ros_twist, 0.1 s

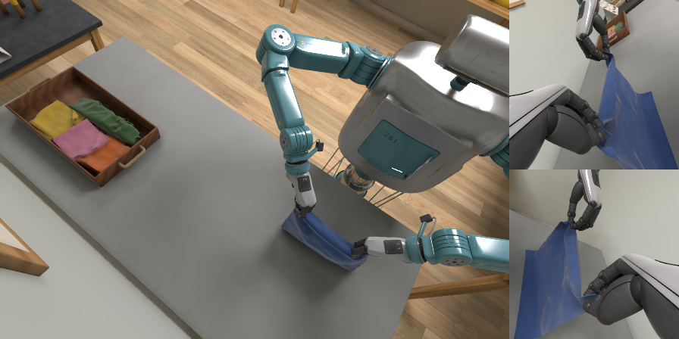R 502 -156 1035, 5 7 -100, 62 78 9, 0, tips 15 42 122, 21 55 124, 4 54 123. L 501 59 1028, 4 -8 -100, -53 84 -9, 0, tips 16 -43 122, 20 -57 124, 4 -58 124. Base. Camera 870 -165 1792, -45 -19 -87, -58 80 12

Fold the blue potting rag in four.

right_twist: {linear: {x: 0.059, y: 0.000, z: -0.018}, angular: {x: 0.00, y: -0.03, z: 0.01}}
right_gripper: {position: 0.000}
right_thumb: {thumb_x: 0.000, thumb_y: 0.000, thumb_z: 0.000}
right_index: {index_x: 0.000, index_y: 0.000, index_z: 0.000}
right_middle: {middle_x: 0.000, middle_y: 0.000, middle_z: 0.000}
left_twist: {linear: {x: 0.058, y: -0.001, z: -0.010}, angular: {x: -0.04, y: -0.04, z: 0.00}}
left_gripper: {position: 0.000}
left_thumb: {thumb_x: 0.000, thumb_y: 0.000, thumb_z: 0.000}
left_index: {index_x: 0.000, index_y: 0.000, index_z: 0.000}
left_middle: {middle_x: 0.000, middle_y: 0.000, middle_z: 0.000}
cmd_vel: {linear: {x: 0.000, y: 0.000}, angular: {z: 0.00}}
